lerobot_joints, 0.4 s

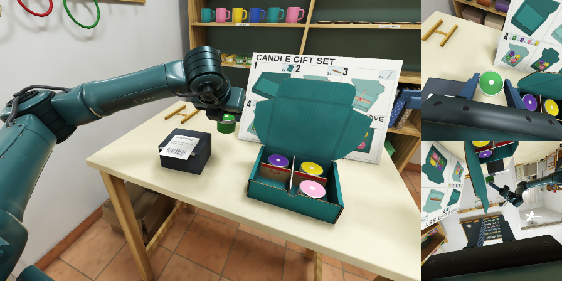R joints 88 43 -73 60 -17 75 104, 577 -156 240, 0 100 -8, -100 0 -2, 30. L joints 94 47 -77 110 -123 85 65, 566 200 145, 72 4 -70, 6 -100 0, 53. Torso joints 238. Base. Head 25 32. Camera 111 37 367, 77 35 -53, 42 -91 0
{"right_j1.pos": 88.3, "right_j2.pos": 43.0, "right_j3.pos": -73.1, "right_j4.pos": 60.5, "right_j5.pos": -17.3, "right_j6.pos": 75.2, "right_j7.pos": 103.9, "right_grip.pos": 27, "left_j1.pos": 94.0, "left_j2.pos": 47.2, "left_j3.pos": -76.6, "left_j4.pos": 110.2, "left_j5.pos": -123.4, "left_j6.pos": 84.8, "left_j7.pos": 64.6, "left_grip.pos": 48, "t1.pos": 237.6, "forward.pos": 0.0, "left.pos": 0.0, "turn_left.pos": 0.0, "pan.pos": 24.6, "tilt.pos": 32.2}

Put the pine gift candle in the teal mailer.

{"right_j1.pos": 88.3, "right_j2.pos": 43.0, "right_j3.pos": -73.1, "right_j4.pos": 60.5, "right_j5.pos": -17.3, "right_j6.pos": 75.2, "right_j7.pos": 103.9, "right_grip.pos": 27, "left_j1.pos": 93.2, "left_j2.pos": 35.6, "left_j3.pos": -77.9, "left_j4.pos": 117.0, "left_j5.pos": -126.7, "left_j6.pos": 93.9, "left_j7.pos": 78.5, "left_grip.pos": 39, "t1.pos": 237.8, "forward.pos": 0.0, "left.pos": 0.2, "turn_left.pos": 0.0, "pan.pos": 24.6, "tilt.pos": 32.2}
